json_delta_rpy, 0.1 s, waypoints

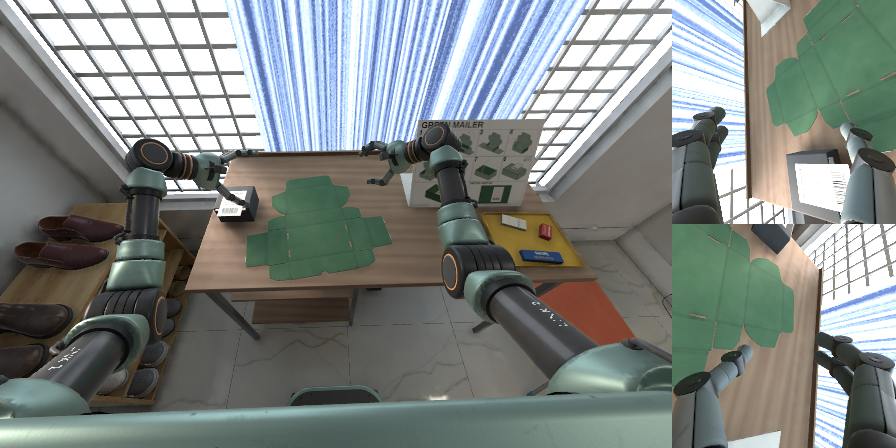R 739 -124 977, 43 64 -64, 72 18 67, 68, tips 0 -44 146, 12 42 147, -12 42 147. L 676 232 997, 45 -62 -64, -73 16 -66, 126, tips 0 73 145, 12 -72 147, -12 -72 147. Base. Head -2 52. Camera 130 -2 1477, 61 -2 -79, -3 -100 0

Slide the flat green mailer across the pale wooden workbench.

{"right": {"position": {"x": 0.4, "y": -0.7, "z": -19.9}, "thumb": {"thumb_x": 0.0, "thumb_y": -0.2, "thumb_z": 0.1}, "index": {"index_x": 0.0, "index_y": 0.4, "index_z": 0.0}, "middle": {"middle_x": 0.0, "middle_y": 0.4, "middle_z": 0.0}}, "left": {"position": {"x": 0.2, "y": 0.3, "z": -19.5}, "rotation": {"roll": 0.3, "pitch": 0.1, "yaw": 0.0}, "thumb": {"thumb_x": 0.0, "thumb_y": -0.2, "thumb_z": -0.4}, "index": {"index_x": 0.0, "index_y": -0.1, "index_z": -0.1}, "middle": {"middle_x": 0.0, "middle_y": -0.1, "middle_z": -0.1}}, "base": {"forward": -0.6, "left": -0.9, "turn_left": 0.0}, "head": {"pan": -0.3, "tilt": 0.8}}
